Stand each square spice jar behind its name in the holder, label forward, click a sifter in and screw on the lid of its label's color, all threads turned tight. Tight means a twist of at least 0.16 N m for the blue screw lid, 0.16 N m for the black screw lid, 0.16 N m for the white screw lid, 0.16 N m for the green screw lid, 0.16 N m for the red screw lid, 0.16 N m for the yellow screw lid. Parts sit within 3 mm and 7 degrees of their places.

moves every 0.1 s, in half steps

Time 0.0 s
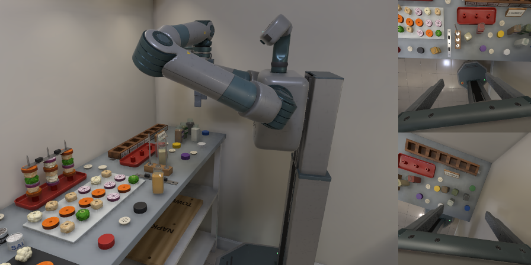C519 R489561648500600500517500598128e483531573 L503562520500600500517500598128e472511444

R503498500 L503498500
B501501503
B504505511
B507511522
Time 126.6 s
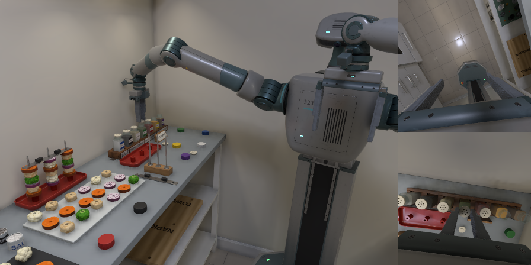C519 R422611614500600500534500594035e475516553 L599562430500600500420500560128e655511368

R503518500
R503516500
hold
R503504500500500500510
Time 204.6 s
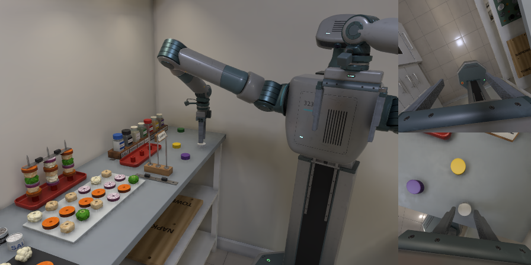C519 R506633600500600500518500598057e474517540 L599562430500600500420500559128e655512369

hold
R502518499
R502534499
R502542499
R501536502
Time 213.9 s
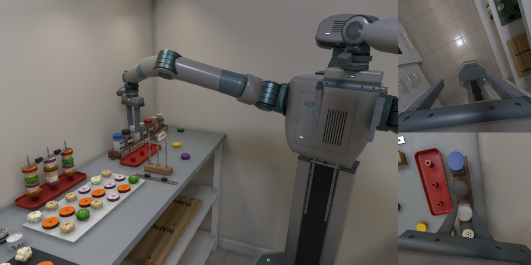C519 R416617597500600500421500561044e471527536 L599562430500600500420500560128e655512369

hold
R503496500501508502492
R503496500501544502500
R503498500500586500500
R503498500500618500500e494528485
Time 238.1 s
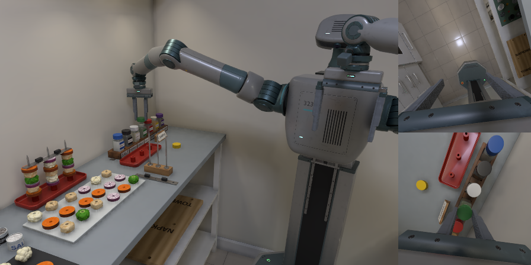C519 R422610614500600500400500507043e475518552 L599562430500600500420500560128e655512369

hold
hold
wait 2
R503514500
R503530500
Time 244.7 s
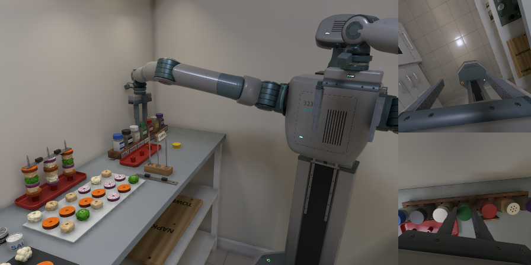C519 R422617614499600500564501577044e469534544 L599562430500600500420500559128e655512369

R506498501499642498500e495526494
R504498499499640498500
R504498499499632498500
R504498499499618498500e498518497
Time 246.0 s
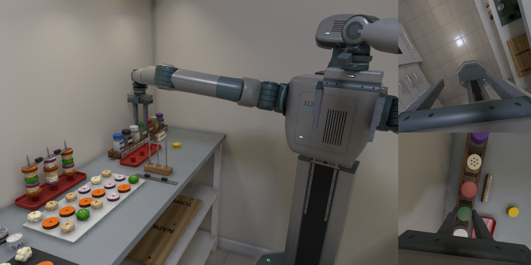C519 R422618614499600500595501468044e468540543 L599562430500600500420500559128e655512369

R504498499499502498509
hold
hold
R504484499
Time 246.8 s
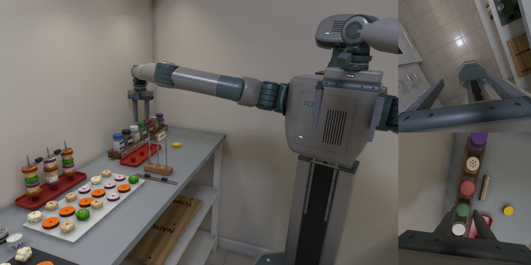C519 R423612613500600500596500471053e468536540 L599562431500600500420500559128e655512369

R573468448500432500500e512452419
R587502450502414499503e512462419
R595530456502402499500
R596546465500398497503
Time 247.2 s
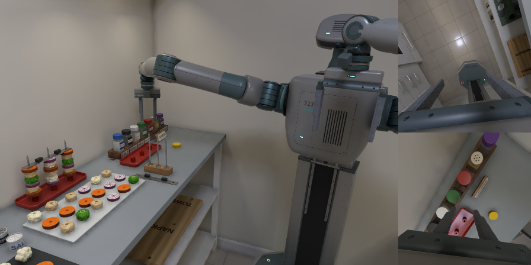C519 R436609604499600500599501515056e470529528 L600562430500600500420500559128e655512369

R598552474500396497500
R598556481500396497500
R599556486499396498500e509474486
R599558486499398498500e509472496
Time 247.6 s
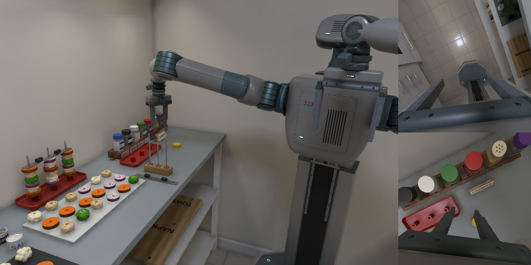C519 R451618601499600500576500565058e472526523 L599562430500600500420500560128e655512369

R601558484500404497500
R596558485502414499500
R586554485502426499500
R572546486500444500500
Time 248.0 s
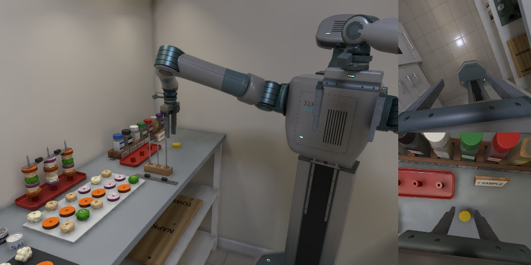C519 R465627599499600500536500593058e473522523 L599562430500600500420500559128e655512369

R554538489499460498500
R536526491499476498500
R521514494
hold
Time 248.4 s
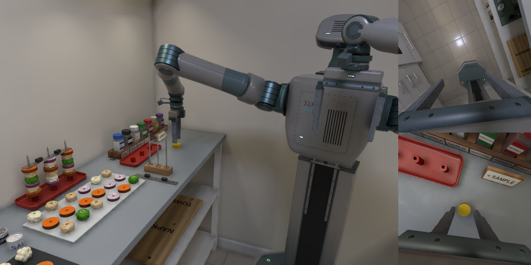C519 R472632597500600500519500598058e473521525 L599562430500600500420500559128e655512369

hold
R503498500
hold
hold
R501510502
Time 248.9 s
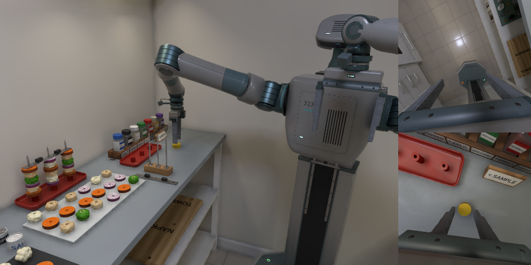C519 R472633597500600500518500598058e473522525 L599562430500600500420500559128e655512369

R501522502
R501530502
R501530502
R503526500
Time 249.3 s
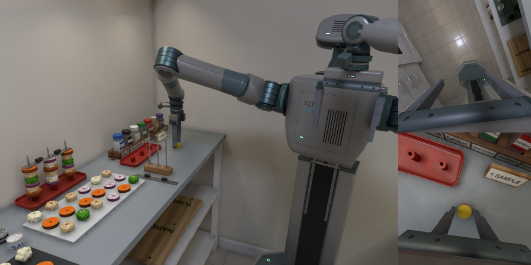C519 R472638597500600500518500598058e472524526 L599562430500600500420500559128e655512369

R503522500
hold
hold
hold
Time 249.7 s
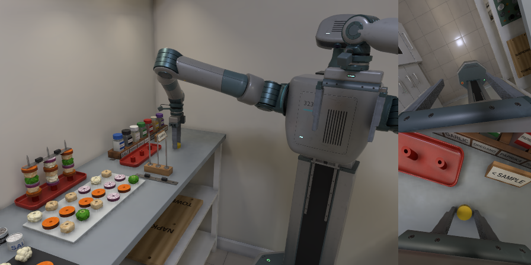C519 R472640597500600500518500598058e471525527 L599562430500600500420500559128e655512369

R503498500501500502481
hold
hold
hold
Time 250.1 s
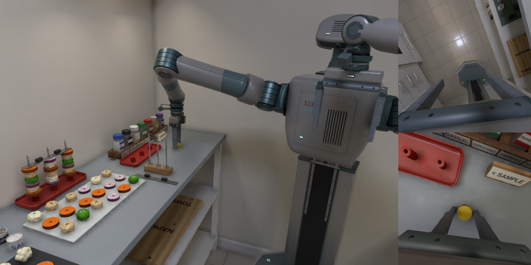C519 R472640597500600500518500598058e471525527 L599562430500600500420500559128e655512369

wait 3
R503498500500500500492
hold
hold
R498478504500496500500
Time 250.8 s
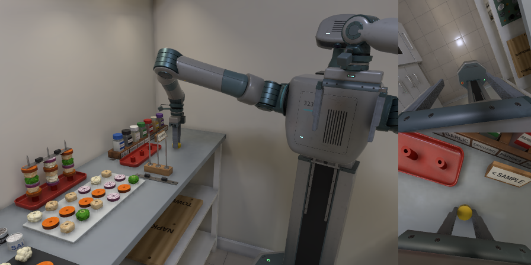C519 R472640597500600500518500598044e471525527 L599562430500600500420500559128e655512369

R492456513500492500500
R477428532500476500500
R462414553500460500500
R448410574500438500500e508470544
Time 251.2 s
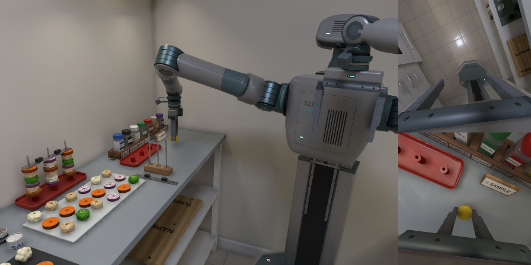C519 R468629602500600500504500600044e472522528 L599562430500600500420500559128e655512369

R437414590500420500500e508472564
R434424595500408500500
R434432595500402500500
R436440591501400502500
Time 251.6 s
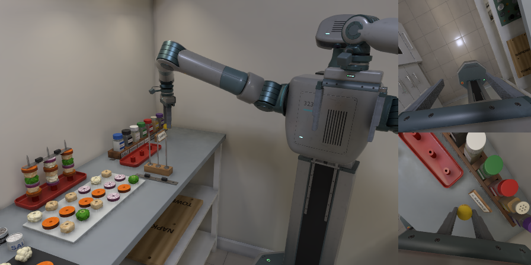C519 R457618617501600499455501590044e473518539 L599562431500600500420500560128e655512369

R437446590501400502500
R437450590501400502500
R436454591501402502500
R436460591500406503500e517512602
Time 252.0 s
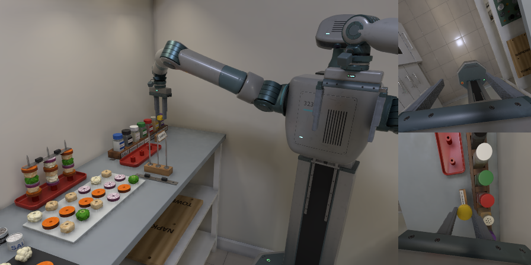C519 R448611629501600500419501559044e475518553 L599562430500600500420500559128e655512369

R437466590500412503500e519520606
R441478582500426503500e518532601
R450492570501440502500e516540591
R464508552501460502500
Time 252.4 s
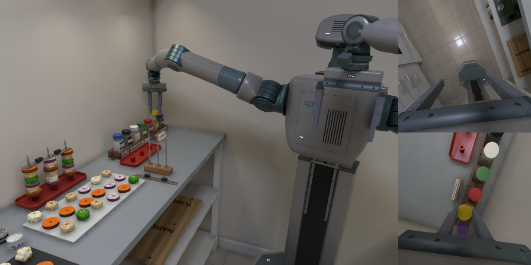C519 R437607643501600500401501515044e478523570 L599562431500600500420500560128e655512369

R476518535501476502500
R489518518501488502500
hold
hold
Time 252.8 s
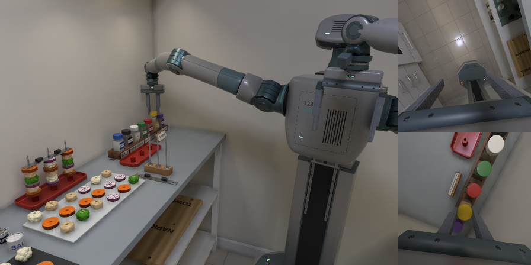C519 R434610647501600500400501507044e479527576 L599562430500600500420500559128e655512368

hold
hold
R503514500
R503528500
R503536500
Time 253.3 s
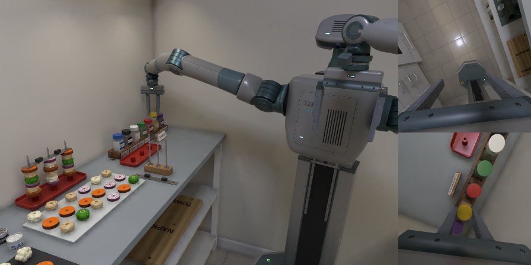C519 R434612647500600500400500507044e478528576 L599562430500600500420500559128e655512369

R503532500501506502500
R503520500500542503500
R504510499498584501500
R503502500500616500500e492522496
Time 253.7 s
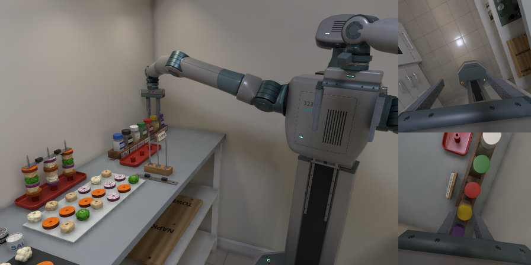C519 R434616647500600500403500525044e477530576 L599562430500600500420500560128e655512369

R503502500500632500500
R503502500500638500500
R503502500500642500500e492520493
R503502500500642500500
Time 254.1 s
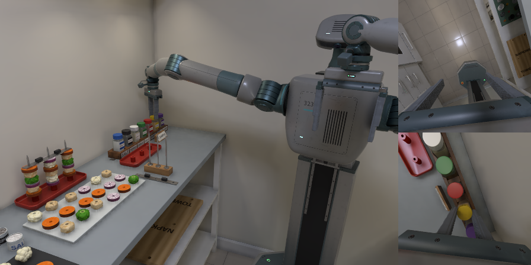C519 R434616647500600500444500583044e476533574 L600562430500600500420500559128e655512369

R503502500500642500500
R503502500500642500500
R503502500500642500500e495516496
R503502500500642500500
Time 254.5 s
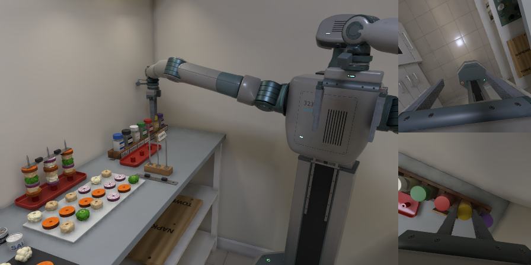C519 R434616647500600500509500600044e475536573 L600562430500600500420500559128e655512369

R503502500500640500500
R503502500500640500500
R503502500500640500500
R503502500500642500500e496516498
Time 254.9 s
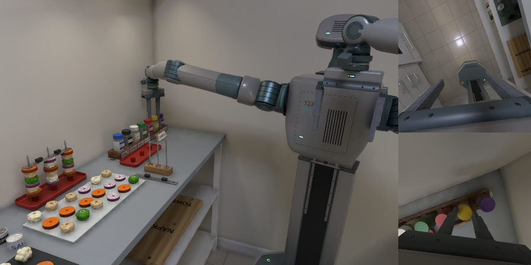C519 R434616646500600500581500558044e474539572 L599562430500600500420500559128e655512369

R503502500500642500500
R503502500500642500500
R504502502500638500500
R504502502500626500500e498510501
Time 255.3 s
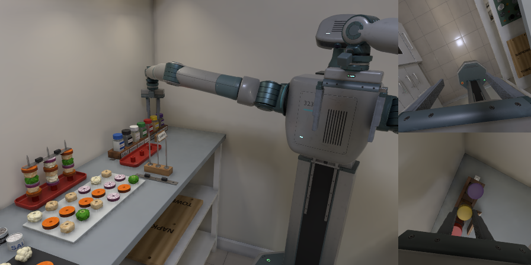C519 R434616646500600500599500485044e474541572 L599562430500600500420500559128e655512369

R504502502500604500510
R504502502500570500508
hold
hold
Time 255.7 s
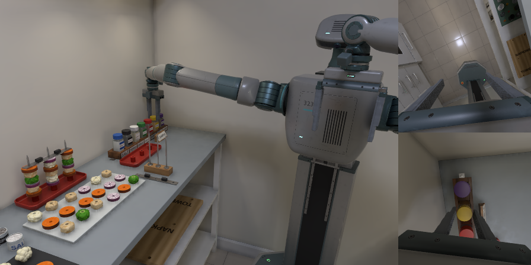C519 R434617647500600500582500443052e474542572 L599562431500600500420500560128e655512369

R503496498500498500500
R503496498500456500500
R503496500500412500500
R503498500498376501500
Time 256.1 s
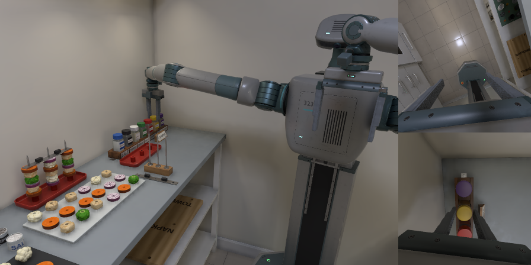C519 R434617646501600500590500457052e474541572 L599562430500600500420500559128e655512368

R503498500498360501500e505486506
R503498500500354500500
R503496500501350502500
R503496500501350502500
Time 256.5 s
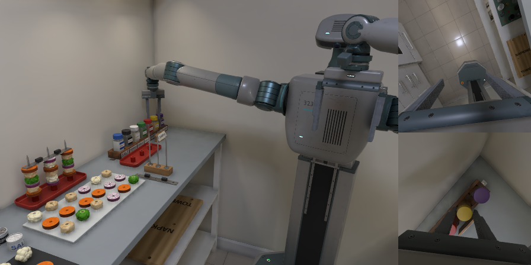C519 R434617647500600500594500533052e474539572 L599562430500600500420500560128e655512368

R503496500500350500500e505488506
R503498500500350500500
R503498500500350500500e507482510
R503498500500350500500
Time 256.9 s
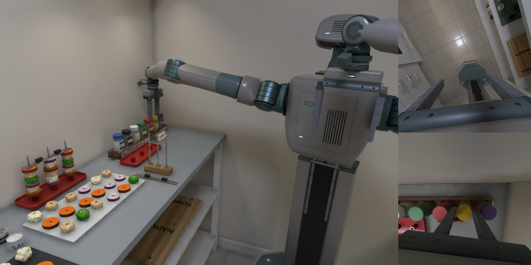C519 R434617647500600500540500592052e475537573 L599562430500600500420500559128e655512368

R503496500500350500500
R503496500500352500500
R503496500500354500500e509482506
R503498500500368500500
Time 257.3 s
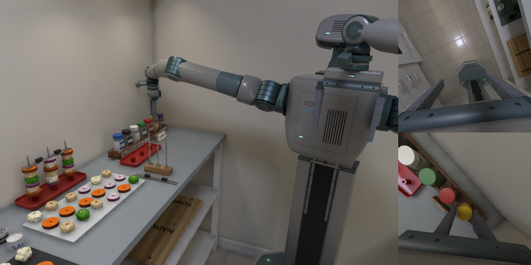C519 R434617647500600500460500592052e476535574 L599562430500600500420500559128e655512368

R503498500501388502500
R504498499501424502500
hold
R503498500500484500500
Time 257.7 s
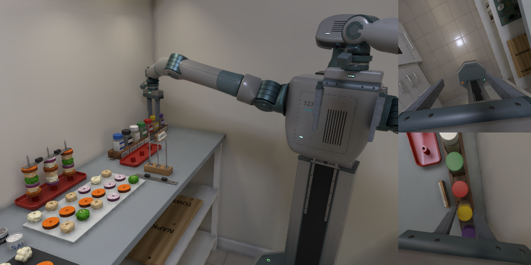C519 R434617647500600500421500562052e477532575 L599562430500600500420500559128e655512368

R503498500500496500487
hold
hold
hold
R503498500500508500493
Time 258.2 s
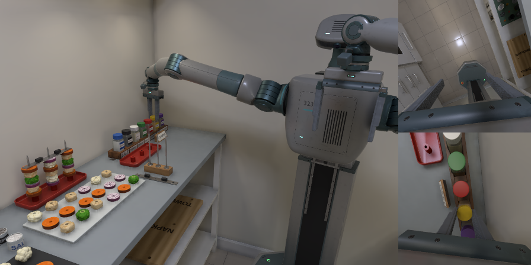C519 R434617647500600500420500560043e477532575 L599562430500600500420500559128e655512368

R503498500500544500504
R503498500500586500500e496512498
R503498500500618500500
R503498500500634500500
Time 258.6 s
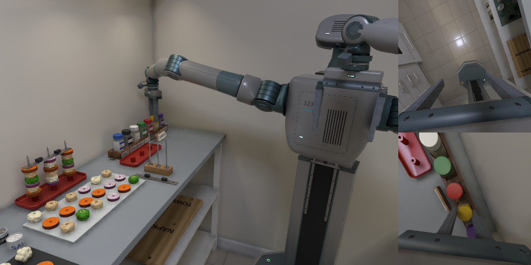C519 R434617647500600500446500584043e476534574 L599562430500600500420500559128e655512368

R503498500500638500500
R503498500500642500500e495518496
R504498502500642500500
R504498502500642500500
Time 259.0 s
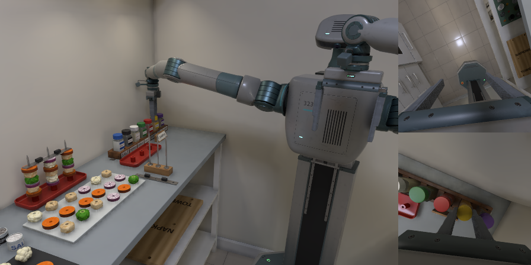C519 R434617647500600500520500598043e475536573 L599562430500600500420500560128e655512369

R504498502500642500500
R503498500500642500500e496514495
R503498500500644500500
R503498500500642500500
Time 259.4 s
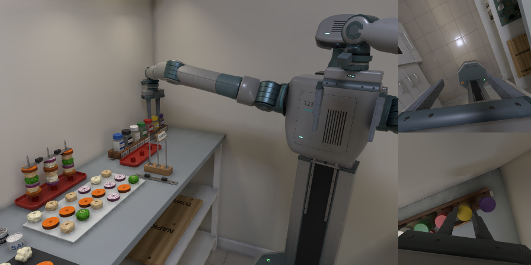C519 R434617647500600500583500556043e474539573 L599562430500600500420500559128e655512369

R503498500500632500500
R503498500500618500500
R503498500500600500500e499508498
R504498499500582500500
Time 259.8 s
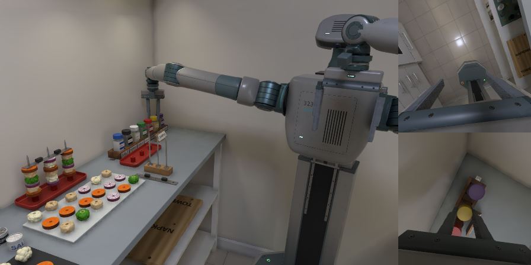C519 R434617647500600500600500492043e474541572 L599562430500600500420500559128e655512368

R506498501500556500500
R504498502500532500500
hold
hold
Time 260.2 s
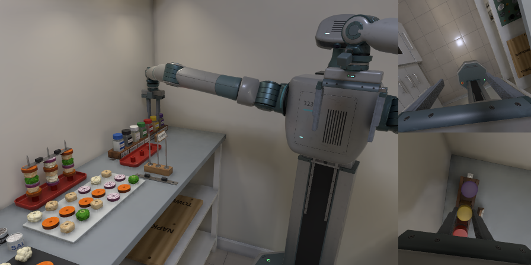C519 R434618647500600500595500469043e474541572 L599562430500600500420500559128e655512368

hold
hold
R503498500500502500510
R503498500500502500509
hold
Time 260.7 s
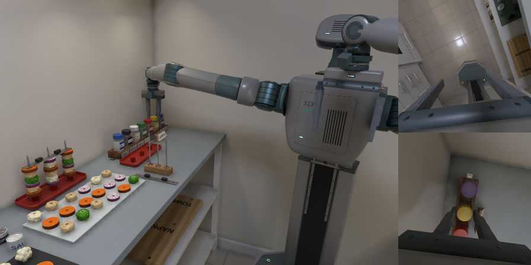C519 R434618647500600500595500468053e474541572 L599562430500600500420500559128e655512369

hold
R504492499
R508476497500498500500
R514456495500492500503
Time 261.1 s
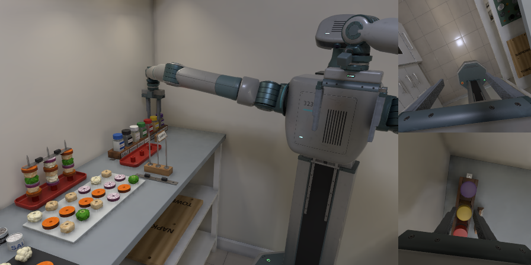C519 R435616647500600500595500468052e474541572 L599562430500600500420500560128e655512369

R535434486500476500500
R559418478500460500514
R583414470500438500500e495436436
R596416465500422500503e498430434
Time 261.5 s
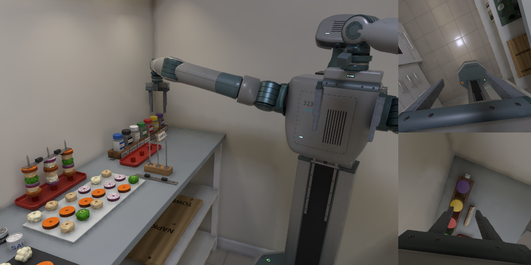C519 R443604643499600500600501491070e473534565 L599562430500600500420500559128e655512368

R601424464500414500500e502432439
R596434465499416498500e505440444
R589446468500428497500
R577456472500440497500
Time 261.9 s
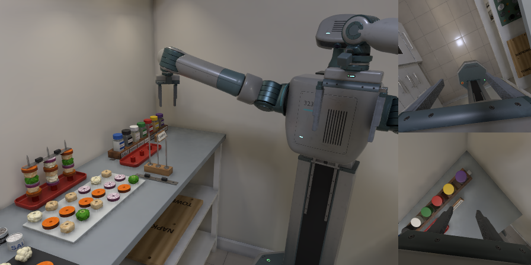C519 R457594638499600500594501534070e473524556 L600562430500600500420500559128e655512369

R562470479500456497500
R548482484499470498500
R530490490499484498500
hold
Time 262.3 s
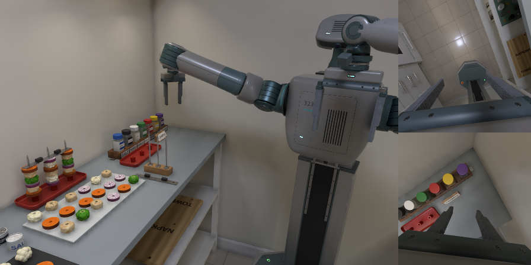C519 R464591636499600500587500549070e474520552 L599562430500600500420500559128e655512369

hold
R504498499
hold
hold
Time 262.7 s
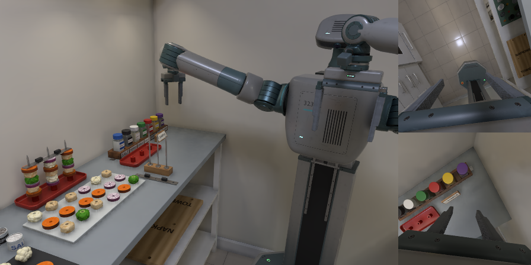C519 R465591635500600500587500549070e474520552 L599562430500600500420500559128e655512369

hold
hold
hold
hold
